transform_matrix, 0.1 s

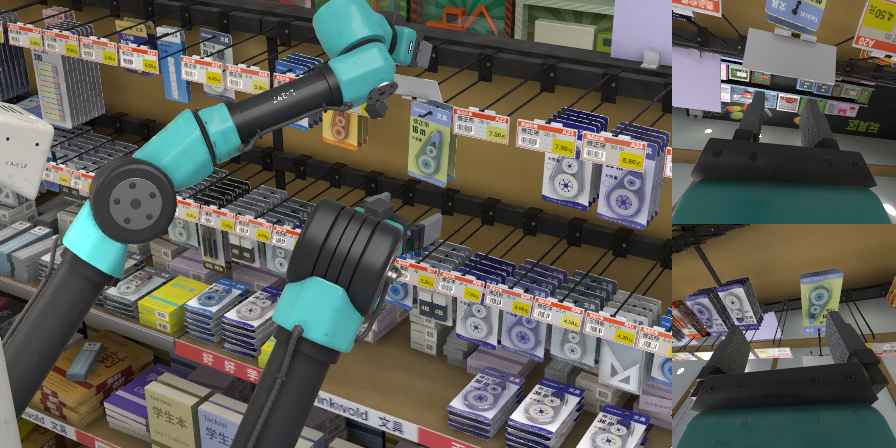R 731 -59 408, 99 -10 -3, 10 99 6, 94. L 803 -14 650, 90 4 -43, -4 100 0, 44. Camera -614 -926 1187, 72 54 -44, 59 -81 -3
right matrix: -0.025 0.103 0.994 0.731 0.066 0.993 -0.102 -0.059 -0.997 0.064 -0.032 0.408; gripper: 0.094
left matrix: -0.433 -0.043 0.900 0.803 -0.017 0.999 0.040 -0.014 -0.901 0.002 -0.433 0.650; gripper: 0.044

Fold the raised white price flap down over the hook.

right matrix: -0.133 0.118 0.984 0.708 0.034 0.993 -0.114 -0.090 -0.990 0.018 -0.136 0.383
left matrix: -0.428 -0.046 0.902 0.819 -0.016 0.999 0.043 -0.014 -0.903 0.004 -0.429 0.639; gripper: 0.043
